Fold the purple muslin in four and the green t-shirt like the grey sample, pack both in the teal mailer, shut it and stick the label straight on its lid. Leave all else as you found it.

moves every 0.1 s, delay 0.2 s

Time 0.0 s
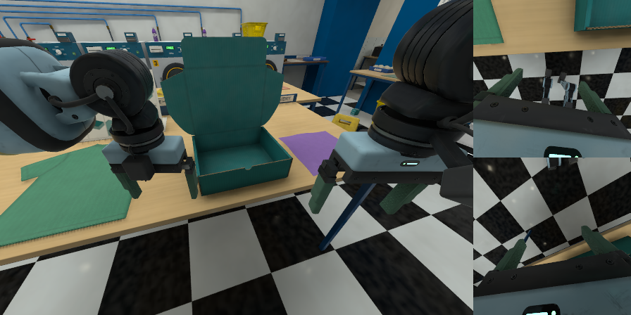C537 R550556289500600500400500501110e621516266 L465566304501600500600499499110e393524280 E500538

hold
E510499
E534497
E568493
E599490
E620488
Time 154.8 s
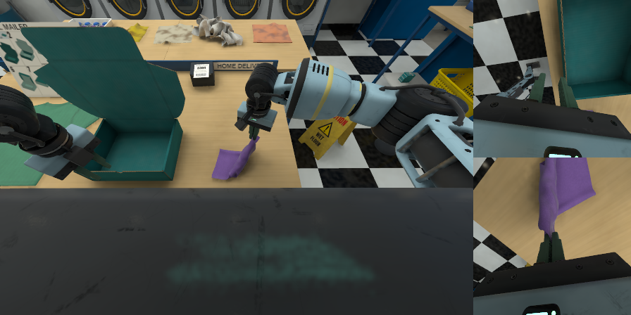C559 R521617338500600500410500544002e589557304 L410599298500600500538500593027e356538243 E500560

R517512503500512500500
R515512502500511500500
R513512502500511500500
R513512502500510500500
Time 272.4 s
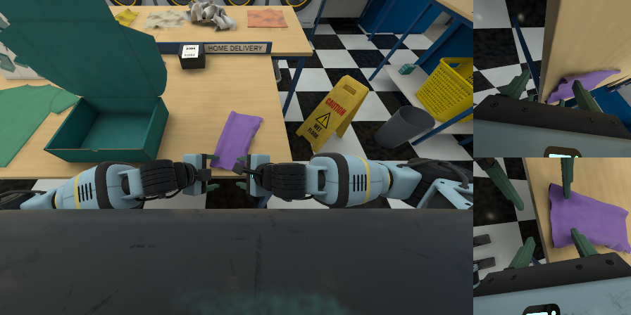C559 R506621307455576546503450587071e607581279 L485623308548577542503450587084e385588265 E500560

R499500492 L499502491
R499500492 L499502490
R499501491 L499502489
R499502491 L499501489
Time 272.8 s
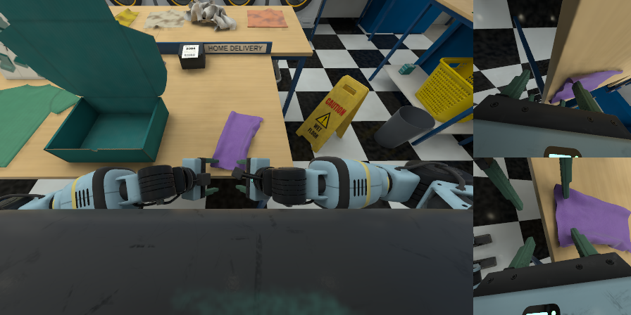C559 R505622304455576546503450587071e607583278 L485623304548577542503450587084e384588262 E500560

R499501491 L499501490
R499501491 L499502491
R499501492 L499502491
R499502493 L500502491
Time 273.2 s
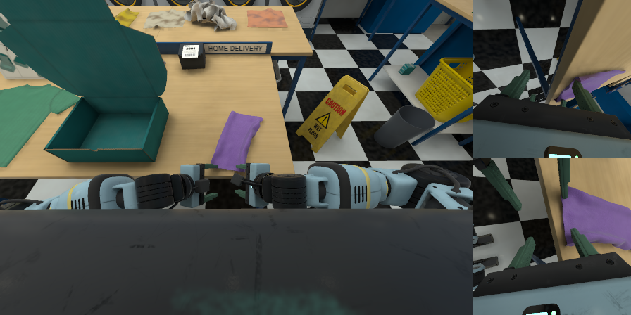C559 R505622300455576546503450587071e606584277 L484624300548577542503450587084e383589260 E500560

R499501494 L500501492
R500501495 L500501494
R500501496 L499502496
hold
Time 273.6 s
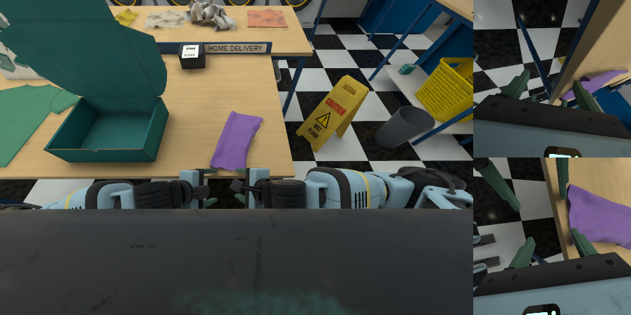C559 R505623297455577546503450587071e606586276 L484624296548577542503450587084e383590258 E500560

hold
hold
R501498500 L500498499498500500495
R502496500 L500495499497500501491
R503494500 L500492500497499501500
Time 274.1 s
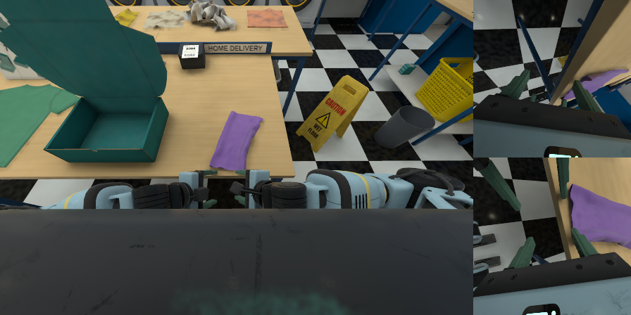C559 R504623296455576546503450587071e606586276 L484625295548576543503450586085e382590257 E500560

R504494501500500500497 L500490502497499501493
R505494501 L500489504496499501500
R505493500 L500489506495500501492
R504493500 L500489507493500502500
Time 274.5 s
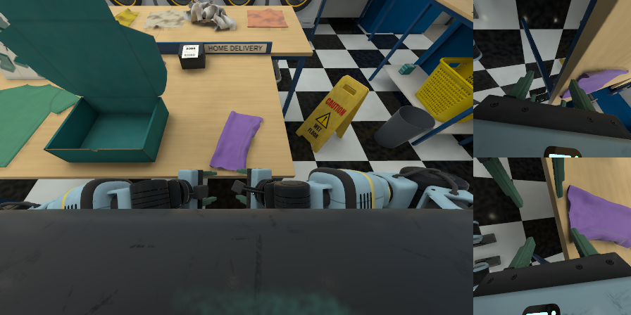C559 R506621296455576546503450587069e607585276 L484622295547579540503453588069e383589260 E500560

R504495501 L500490510492499503491
R503496501 L500491518489500504500
R502498501500500500496 L499492526486500505491
R502499502 L499492529485500506500
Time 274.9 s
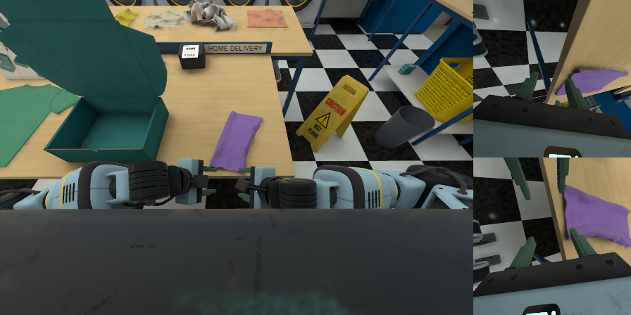C559 R508618296455576546503450587068e609583276 L484617299544584532503462593052e386586267 E500560

R502500502 L499494528486501506495
R502500501 L499497519489501504500
R501500501500500500497 L499499510491500503500
R500499501 L500503504494500502500
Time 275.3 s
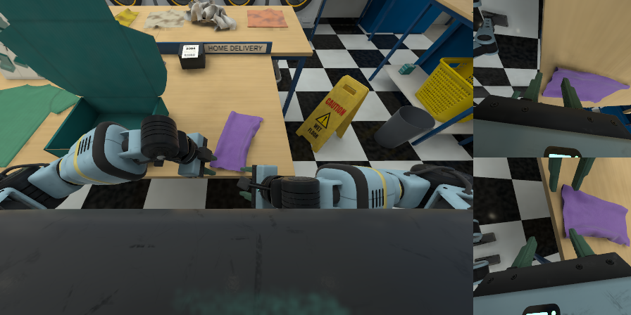C559 R509617297455576546503450587064e610583276 L484614311536592512507485599038e394580280 E500560

R500500502 L500507502
L500510501499500500500
R501500501 L500509501
L500508500499500500500
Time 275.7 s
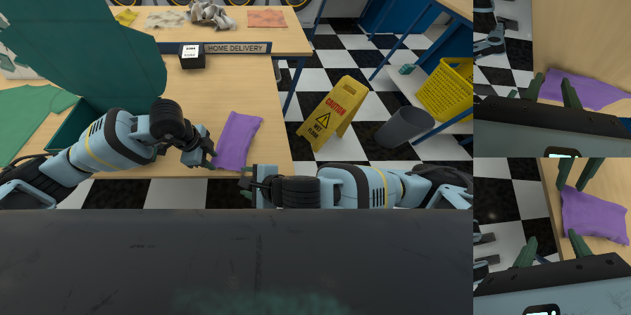C559 R509617298455576546503450587061e610582276 L484615313534594505507492599038e396580281 E500560

L500508500
L500505500
hold
hold
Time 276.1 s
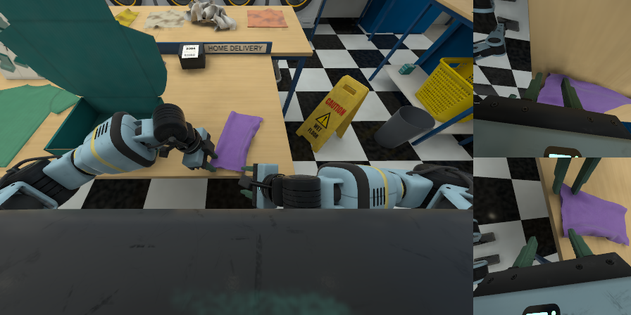C559 R509617298455576546503450587061e610582276 L483619313534594504507494600038e396582281 E500560

hold
L500501500500500500495
L500501500500500500490
L500501501
L500501501500500500493
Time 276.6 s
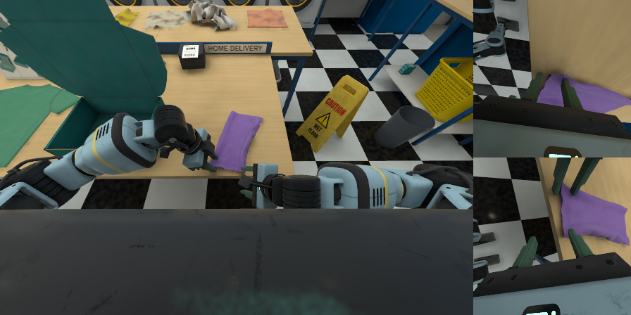C559 R509617298455576546503450587061e610582276 L484619313534594504507494600030e396582280 E500560

hold
L500500501
hold
L500500501500500500496
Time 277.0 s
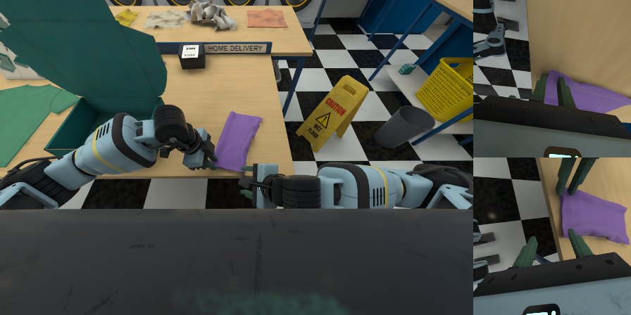C559 R509617298455576546503450587061e610582276 L484619314534594504507494600021e396582280 E500560

hold
L500501500500500500494
hold
L500501501500500500497
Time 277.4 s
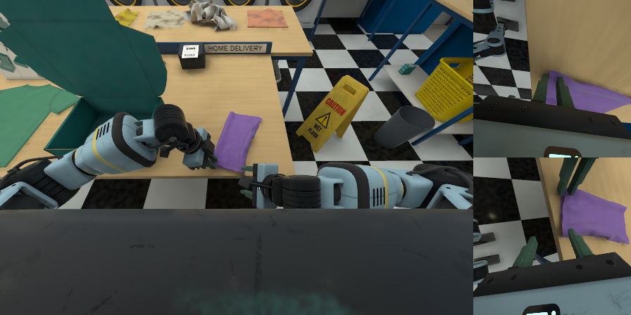C559 R509617298455576546503450587061e610582276 L483619314534594504507494600012e396582281 E500560

hold
hold
L500501501500500500497
hold
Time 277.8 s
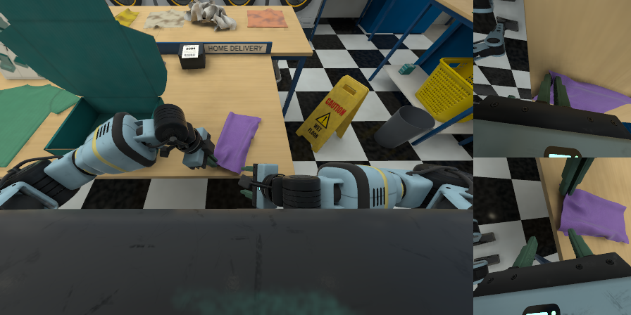C559 R509617298455576546503450587061e610582276 L483619314534594504507493600008e396582281 E500560

L501501500499500500504
L501501500499500500495
R500500501 L500501500500500500500
L500501500
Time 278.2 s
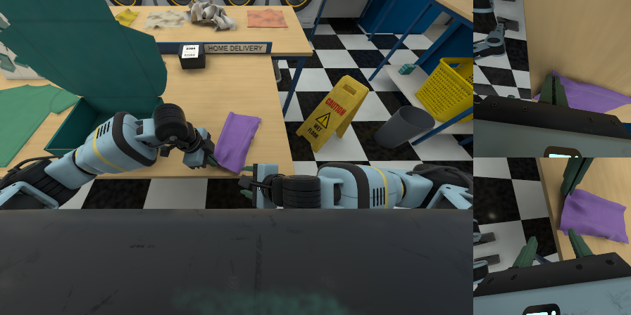C559 R509617298455576546503450587061e610582276 L484619314534594503507494600003e396582281 E500560

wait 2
L500499500
L500496499
L500494497
L500493495
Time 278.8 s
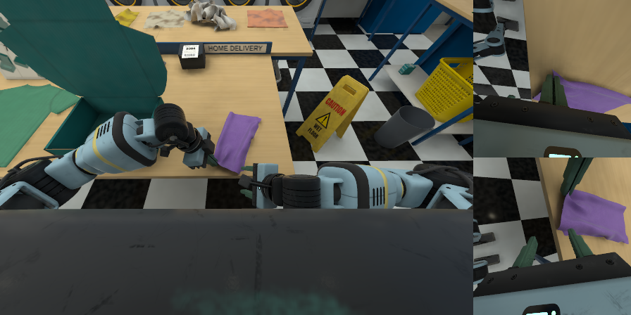C559 R509617298455576546503450587061e610582276 L484619314534594503507494600002e396582281 E500560

L500495497
hold
hold
L500500500
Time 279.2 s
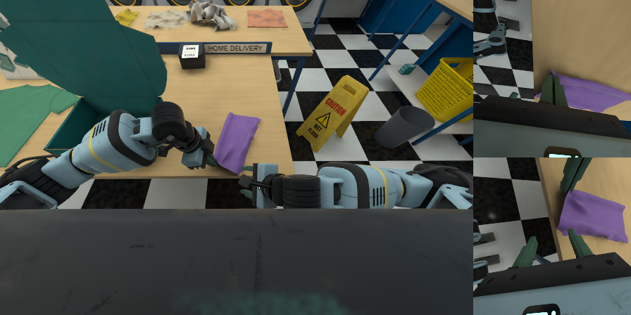C559 R509617298455576546503450587061e610582276 L484616313534594503507494600002e396581281 E500560

hold
L500500498502500499500
L500500496504500499500
L500501495505499499500
L500501494506499498500
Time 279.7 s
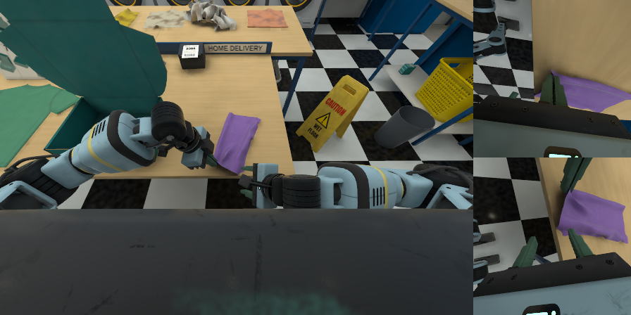C559 R509617298455576546503450587061e610582276 L484616312535594505507492599002e395581280 E500560

L499501492507500498500
L499501491508500498500
L500502490509500497500
L500502489510500497500
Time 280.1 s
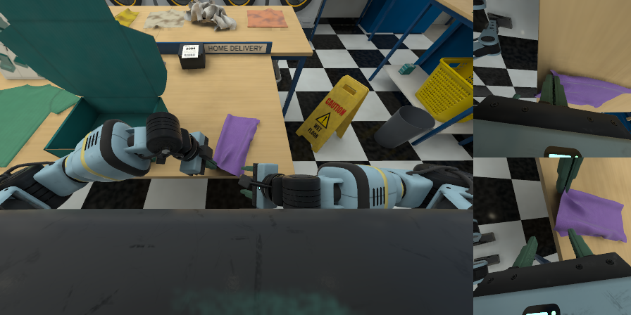C559 R509617298455576546503450587061e610582276 L483617309537592514506482598002e391583276 E500560

L500501489510500497500
L500500490510499497500
L500501492508499498500
L500501493506500498500
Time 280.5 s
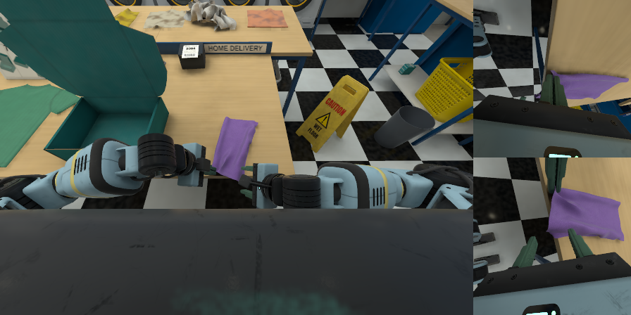C559 R509617298455576546503450587061e610582276 L483617305541587527505468595002e387585270 E500560

L500501494505500499500
L500501495504500499500
L500500498503500499500
hold
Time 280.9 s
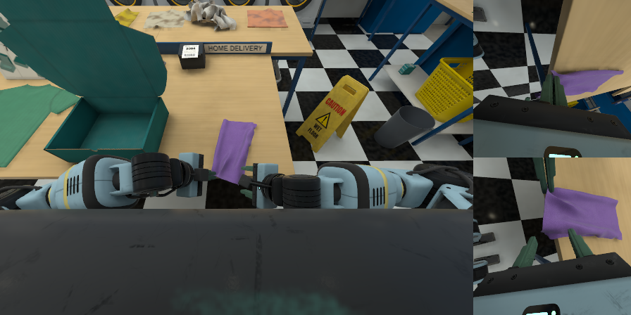C559 R509617298455576546503450587061e610582276 L483618302543583535503460592002e386586267 E500560

L500500500
hold
R500500500500500500503
R499502500501500500500
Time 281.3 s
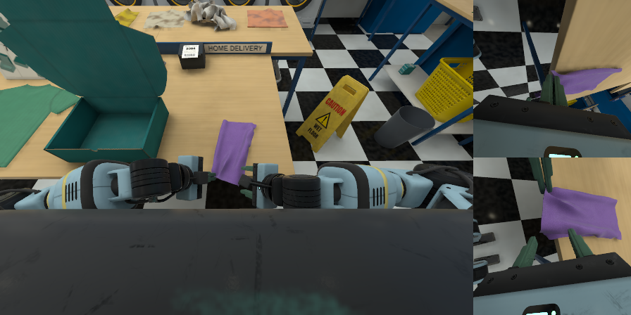C559 R509617298455576546503450587061e610582276 L483618301544582537503458590002e385587266 E500560

R499504500502500499507
R498506501502499498500
R497507502503499498510
R496507503504499498500e494500505
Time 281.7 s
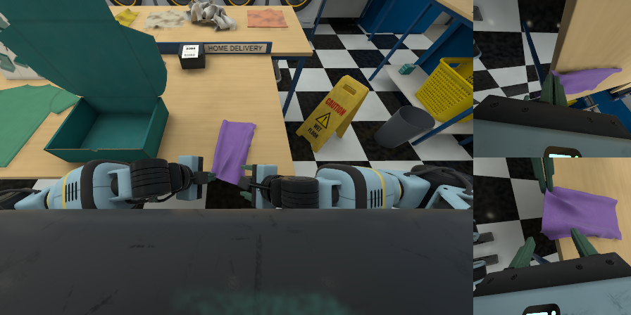C559 R509618298455576547502449586072e610583276 L483618301544582537503458590002e385587266 E500560

R495507503504499497500e492493511 Le499497502
R492505506503499498500e488476525
R492504510502500499500e485460534
R495504513502501499500e487469525
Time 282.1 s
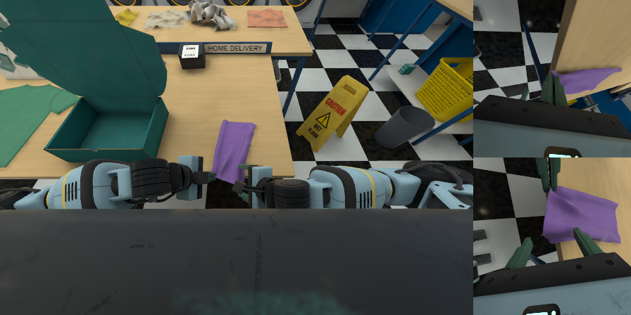C559 R506621299457575550499444583082e607583278 L483617302544582537503457590002e385586266 E500560

R495503513
R495502511501500499500
R496500510
hold
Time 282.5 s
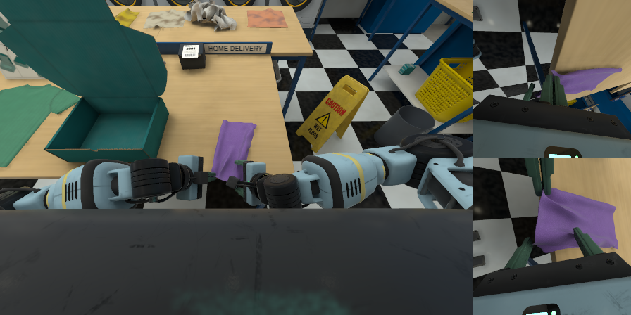C559 R504623305458574553499442581082e602572288 L483618302544582537503458590002e385586266 E500560

R499499502
hold
R500500500
R500500499500500500494
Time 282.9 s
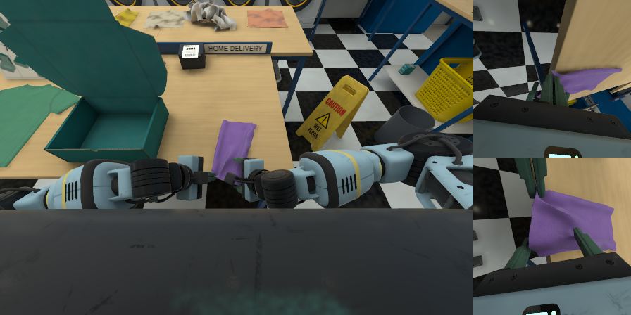C559 R503623307459574553499441581082e601571289 L483618302544582537503458590002e385586266 E500560

R500498498
R501496497500500500485
R501495497
R502495496500500500490
R501494496500500500489
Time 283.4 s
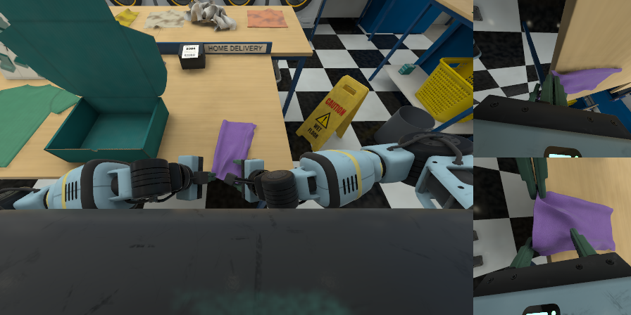C559 R503622306459574553499441581066e601571289 L483618302544582537503458590002e385586266 E500560

R501495496500500500490
R500495496500500500489
R500496496500500500487
R500497496
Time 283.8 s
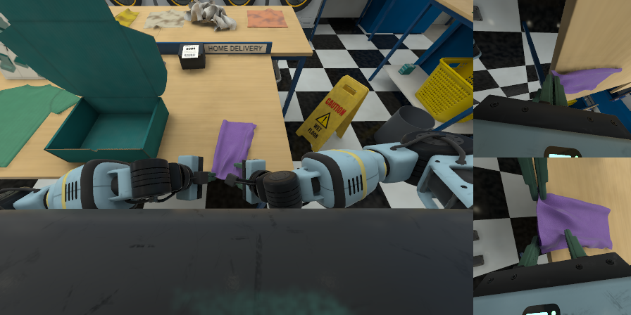C559 R504620305458574553499441581046e601570289 L483618302544582537503458590002e385586266 E500560

R500498497500500500490
R500499497
R500499497500500500490
R500500497500500500491
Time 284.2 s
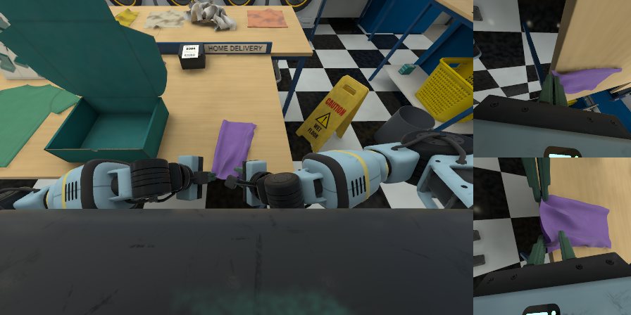C559 R504618303459574553499441581023e601570289 L483618302544582537503458590002e385586266 E500560

R500501497500500500495
R500502497
R500501497500500500494e498499502
R500501497e498498502
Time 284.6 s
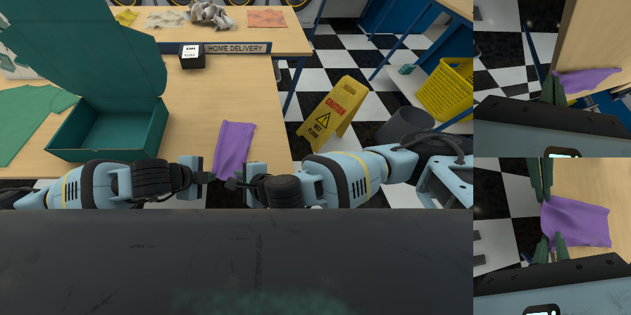C559 R504618302459574553499441581006e601571289 L483618302544582537503458590002e385586266 E500560

R500501497500500500495e498499501
hold
hold
hold
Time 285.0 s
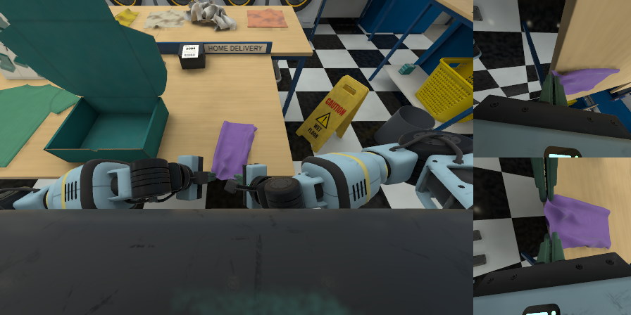C559 R504618300458574553499441581002e600570289 L483617302544582537503458590002e385586266 E500560

R500497500499500500500 L500497500499500500500
R501494500498500500500 L500494500
R501492501497501500500 L500492501498501501500
R501491501497501500500 L500491502498501501500
R501490501497500500500 L500490502497500500500
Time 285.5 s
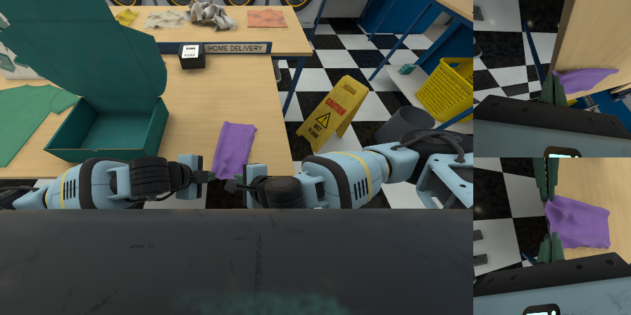C559 R504617300459575552499442582002e601569290 L483616301544582536503458591002e385586267 E500560

R501489502497500500500 L500489502497500500500
R501488503496501500500 L501488503497501500500
R502487504496501500500 L501488504497501500500
R502486506495501500500 L501486506497501500500
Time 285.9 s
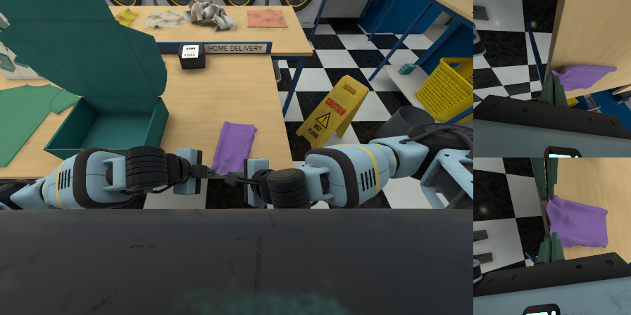C559 R504613301459577549500446584002e601566291 L483612302543584533504462592002e386583270 E500560

R502485508495501500500 L501485508496500500500
R503484510495501500500e505480503 L501484510496500500500
R503483511494501500500 L501484511495501500500
R503483513493501500500 L502484514495501501500
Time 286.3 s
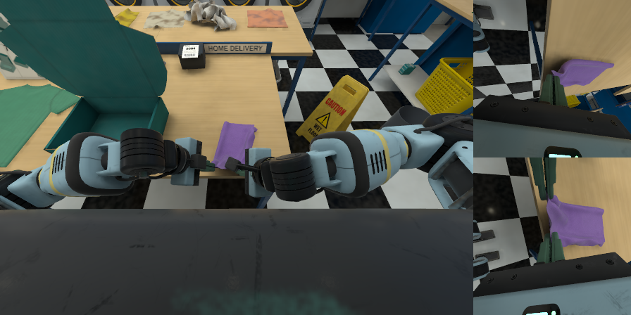C559 R505607303459580544501452588002e603561292 L484606305544586528505467594002e387580274 E500560

R503484515494501500500 L502485516495501501500
R504485517494501500500 L502486518495501500500
R504487519493501500500 L502487519495501500500
R503488520493501501500 L502489520495500501500
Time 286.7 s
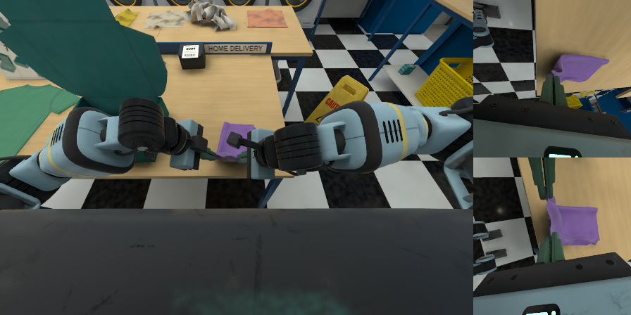C559 R506599310460584537503461592002e605551293 L485599311544588520507475597002e391575281 E500560

R503489520494501501500 L503490521496500501500
R504491520494501500500 L503492521496501501500
R504493520494501500500 L502494521496501500500
R503495520495501501500 L502496520496500500500
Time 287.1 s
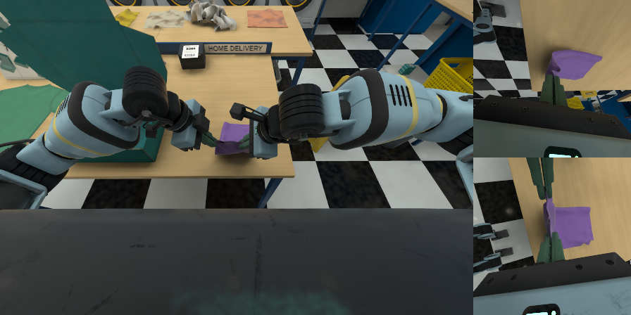C559 R508594318459587529505470595002e606548293 L486594320543589513508482598002e397572287 E500560

R503498518495501501500 L502498519496500501500
R503499517495501500500e498496502 L502499517496501501500
R503499516496501500500 L502500515497501500500
R503499514497501500500 L501500514497500500500
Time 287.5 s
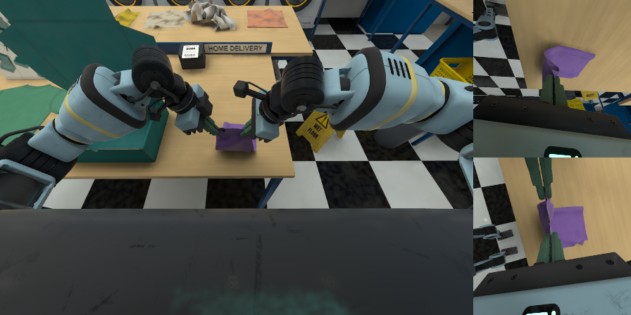C559 R509593326459588523506478597002e606547293 L487592328543590508509488599002e400570290 E500560

R503500512497501500500 L501501513
R503502511497501500500 L501501511498500501500
R502502509497500500500 L501502510498501501500
R502502508497500500500 L501502509498500501500
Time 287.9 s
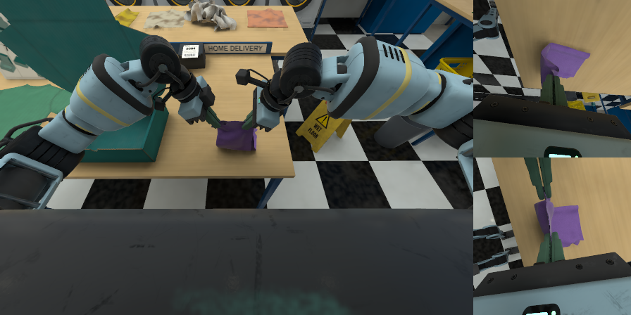C559 R511592332459589518507484598002e604546294 L488592335543590503509492599002e405569293 E500560

R502502507 L500502508
R501501504499501500500 L500501504499500500500
hold
hold
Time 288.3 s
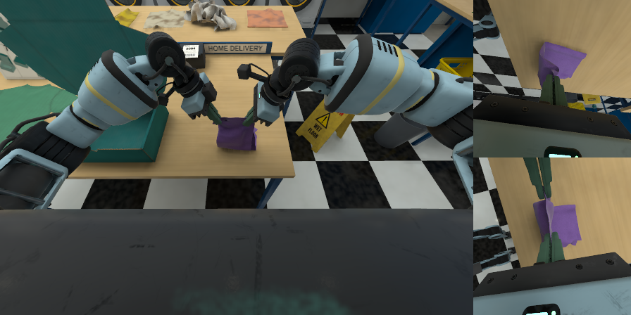C559 R511593335459590515507487599002e603547295 L489593338542591500510495599002e407568294 E500560

hold
R501501503498500500500 L500502503499500500500
R501503507496500500500 L501503506498500500500
R502504509496500500500 L502504508497500501500
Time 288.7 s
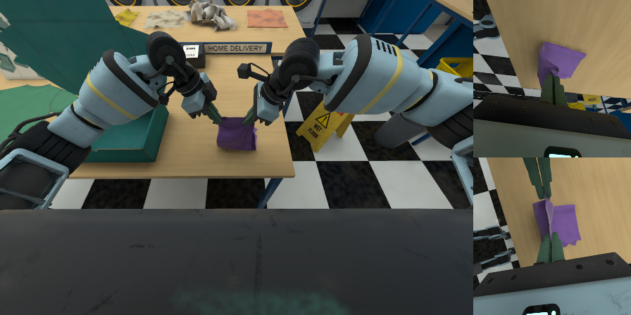C559 R511593336459590514508489599002e603547295 L489593339543590499510496599002e408568295 E500560

R502504509495501501500 L502505509497500501500
R501506509494501501500 L502506510497500500500
R501508511493501500500 L502508512496500500500
R502509513492501500500 L502510513495500501500
